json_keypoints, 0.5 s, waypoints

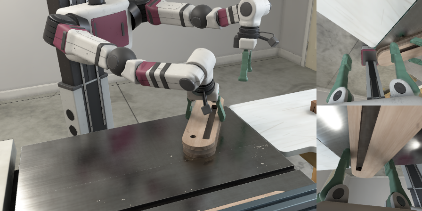R 571 -72 43, -15 34 -93, -92 -40 0, 90. L 603 131 121, 0 -8 -100, 32 -95 8, 100. Camera 1073 -880 542, -58 68 -44, 78 63 -6
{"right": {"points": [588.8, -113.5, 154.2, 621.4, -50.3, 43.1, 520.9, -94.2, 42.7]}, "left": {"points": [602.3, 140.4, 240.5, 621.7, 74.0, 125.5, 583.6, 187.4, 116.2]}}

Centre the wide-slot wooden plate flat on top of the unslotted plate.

{"right": {"points": [587.5, -113.1, 142.3, 614.9, -52.4, 31.1, 525.1, -91.6, 30.7]}, "left": {"points": [601.9, 140.6, 240.6, 621.3, 74.2, 125.7, 583.2, 187.6, 116.4]}}
